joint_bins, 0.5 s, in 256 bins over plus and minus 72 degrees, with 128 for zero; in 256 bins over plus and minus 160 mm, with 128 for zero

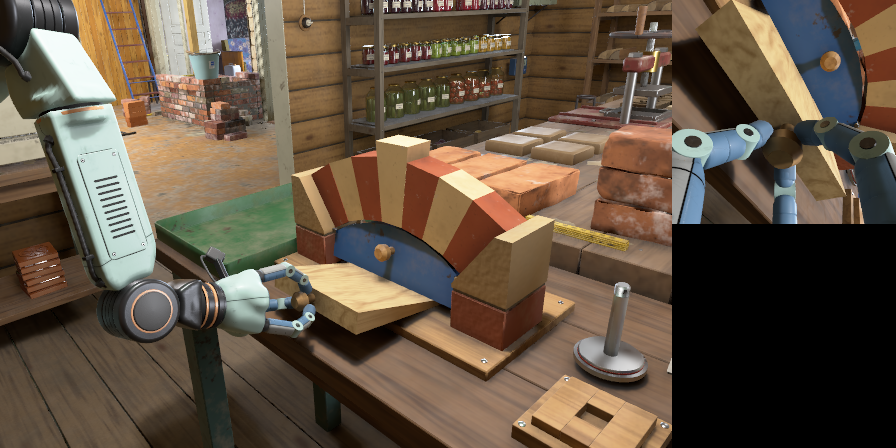R joints 63 46 115 118 70 -102, 383 -424 60, 93 -11 -35, 8 -88 48, 21, tips 0 -18 145, 15 9 145, -16 10 144. Torso joints 236. Base. Camera -78 -928 454, 68 63 -37, 67 -75 -4

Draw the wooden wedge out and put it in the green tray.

135 108 137 111 113 143 11 128 128 128 128 128 127 128 128 128 128 128 128 128
